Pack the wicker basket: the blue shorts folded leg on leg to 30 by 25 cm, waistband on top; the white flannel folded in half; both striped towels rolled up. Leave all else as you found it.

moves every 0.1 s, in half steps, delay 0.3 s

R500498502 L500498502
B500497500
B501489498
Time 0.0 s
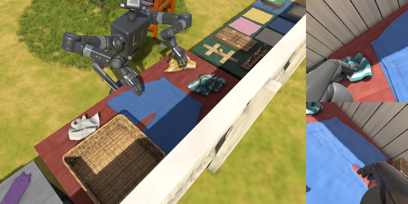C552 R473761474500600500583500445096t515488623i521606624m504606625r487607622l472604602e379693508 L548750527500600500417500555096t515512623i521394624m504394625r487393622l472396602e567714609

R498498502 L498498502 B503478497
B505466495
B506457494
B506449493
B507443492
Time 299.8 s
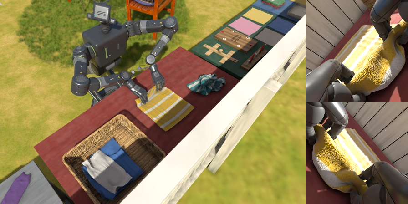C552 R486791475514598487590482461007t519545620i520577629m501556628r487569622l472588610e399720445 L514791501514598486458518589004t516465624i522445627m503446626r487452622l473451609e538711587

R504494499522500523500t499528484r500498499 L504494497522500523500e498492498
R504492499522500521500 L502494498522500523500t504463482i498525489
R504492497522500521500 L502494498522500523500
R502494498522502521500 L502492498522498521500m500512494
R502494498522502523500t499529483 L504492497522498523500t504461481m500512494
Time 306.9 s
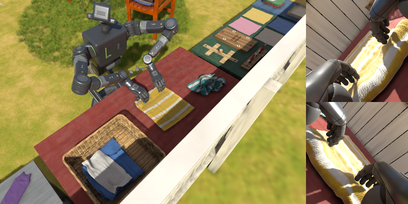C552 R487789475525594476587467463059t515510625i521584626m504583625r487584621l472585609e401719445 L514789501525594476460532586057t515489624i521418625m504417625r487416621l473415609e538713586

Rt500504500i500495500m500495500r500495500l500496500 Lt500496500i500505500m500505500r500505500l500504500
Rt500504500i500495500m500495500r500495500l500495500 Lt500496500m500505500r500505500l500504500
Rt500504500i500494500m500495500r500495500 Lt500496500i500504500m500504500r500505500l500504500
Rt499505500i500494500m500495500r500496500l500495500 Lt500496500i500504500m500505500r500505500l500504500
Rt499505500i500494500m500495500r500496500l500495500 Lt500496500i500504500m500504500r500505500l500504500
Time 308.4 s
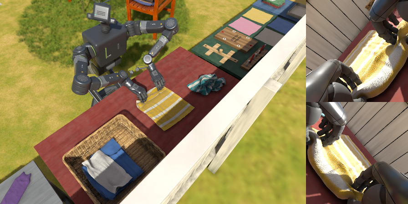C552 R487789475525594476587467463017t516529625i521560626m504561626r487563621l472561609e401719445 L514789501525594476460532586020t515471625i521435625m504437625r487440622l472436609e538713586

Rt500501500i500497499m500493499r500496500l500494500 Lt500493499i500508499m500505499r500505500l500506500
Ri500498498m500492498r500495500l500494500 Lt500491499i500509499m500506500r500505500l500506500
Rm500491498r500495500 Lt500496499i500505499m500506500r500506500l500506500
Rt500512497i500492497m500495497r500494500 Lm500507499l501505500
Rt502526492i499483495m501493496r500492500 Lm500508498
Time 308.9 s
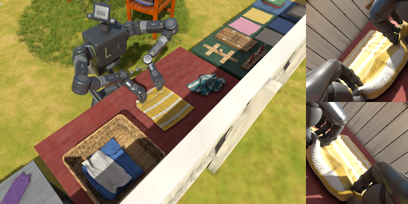C552 R487789475525594476587467463013t515528626i521555627m504556627r487556621l472551610e401719445 L514789501525594476460532586012t515468626i522440627m504443626r487448622l472446610e538713586

Rt503537485i498477492m501490494 Lm500508498
Rt504540482i497476489m501488494 Lt502480494i499511496m500506497
Rt504540481i497477489m501488494 Lt503466487i498518493m501509494
Rm501488494r501498499 Lt505457480i498523490m501512493
Ri497476488m501487494
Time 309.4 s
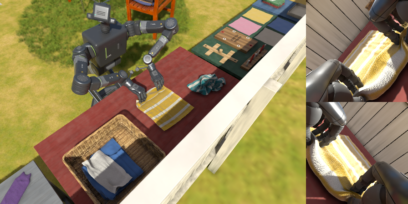C552 R487789475525594476587467463007t516531625i521551626m504554626r486549622l472549610e401719445 L514789501525594476460532586011t515471626i522442626m504447627r487453622l473451610e538713586

Rt504540481 L500500502
Lt507460480i499523490
Lm504514493
R500504502 L500500500
L500502500
hold
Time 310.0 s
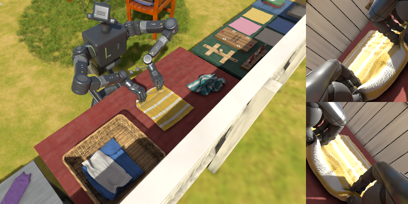C552 R487788475525594476587467463006t516532625i522552626m506554626r487549622l472549610e401719445 L514789501525594476460532586005t513465625i521444626m501446627r487453622l473451610e538713587

R498504500
L498502500
R500506500
L500504500
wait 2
R500506500
L500504500
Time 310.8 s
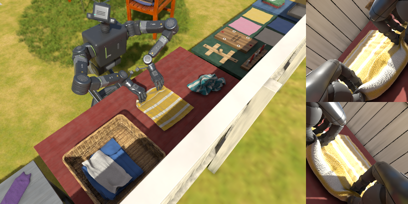C552 R487789475525594476587467463005t516532625i522552626m506554626r487549622l472549610e401719445 L514789501525594476460533586005t515465625i523444626m504445627r487453622l473451610e538713586

R500508502
L500506500
R500508500
hold
R500508500 L500506500
hold
R500510500
L500508500
Le505518503
R500510500 L502508500
Le505522507
R502510500 L502508500
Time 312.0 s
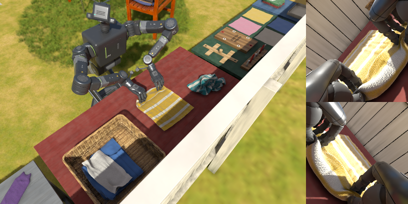C552 R487789475525594475587467463005t516532625i522552626m506553626r487549622l472549610e401720445 L514789501525594476460533586005t515465625i523444626m504445627r487453622l473451610e538714586

hold
hold
R500510500
hold
hold
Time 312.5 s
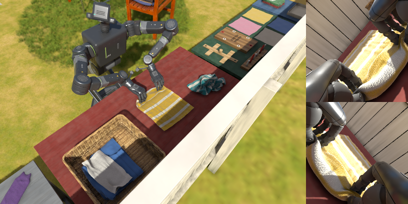C552 R487789475525594475587467463005t516532625i522552626m506553626r487549622l472549610e401720445 L514789501525594476460533586005t515465625i523444626m504445627r487453622l473451610e539717588

R502506498505500505500 L502504500505500503500
R502502498508500509500 L504500497508500509500
R503496495514500514500e499470504 L506494497514500514500
R505492495519500519500 L507488495519500517500
R507486493522500523500 L509484492522500521500
R507482493522500523500 L509480492522500523500e488454500
R509480490522500523500 L509480492522500523500e485452494
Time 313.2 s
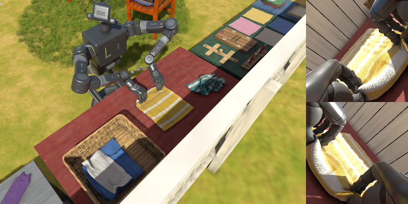C552 R487789474520596481589474462005t517532625i522551626m506553626r487548622l472549610e401717446 L515789501519596481459525587005t515465625i523445626m504446627r487453622l473451610e539715588

R511480490522500523500 L509480490522500523500
R512482488524500522500 L512482486522500523500
R514486486524500522500 L516486485522500523500
R517486483524500522500 L517486483522500523500
R519488483522500523500 L517488483522500523500
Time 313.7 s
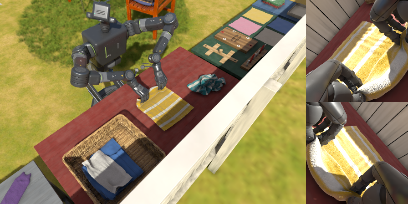C552 R489785473501600498591499459005t516531625i522551626m506552626r487547622l472549610e401707448 L517785499501600499456502590005t515466625i523446626m505447626r487453622l473451610e536704588

R518494485522500523500 L515494483524500522500
R518498485522500523500 L517498483524500522500
R517500483522500523500 L517500483522500525500
R517502481522500523500 L519502483522500525500
R519502481522498523500 L519504481522500523500
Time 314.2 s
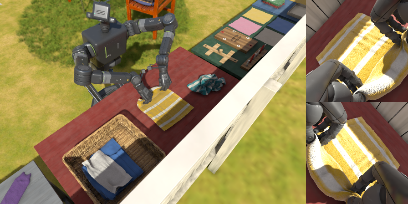C552 R493783469482597517589523461005t516531625i522550626m506552625r487547621l472549610e406705450 L520783496483597517458477588005t515466625i523446626m505447626r487453622l473451610e534703583

R519504483522498523500 L519504481522500523500
R519506483522500523500t504542480 L519506481522500523500
R517510483522500523500 L519508483524500522500
R517514483522500523500m499490495 L517514483522500521500
R516516485520500521500 L516516485519500519500
